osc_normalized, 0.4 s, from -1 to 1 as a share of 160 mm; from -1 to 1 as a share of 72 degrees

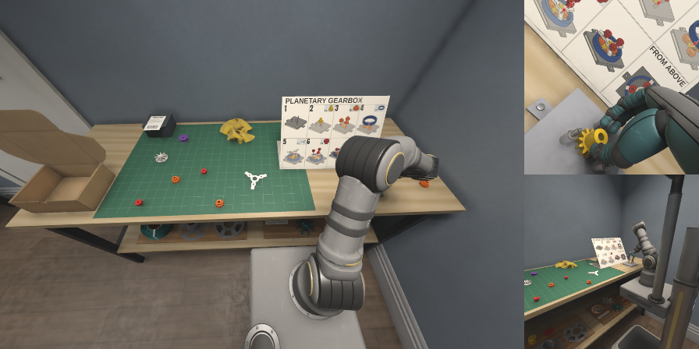R 418 -284 55, 0 3 -100, 100 1 1, 22, tips 13 21 105, 20 56 105, 5 56 104. Base. Camera 15 155 616, 61 -2 -79, -4 -100 0

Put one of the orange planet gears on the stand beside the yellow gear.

[-0.007, -0.324, 0.154, -0.007, 0.007, -0.174, 0.33, 0.000, -0.008, -0.003, 0.000, 0.014, 0.000, 0.003, 0.016, 0.003, 0.000, 0.000, 0.000]
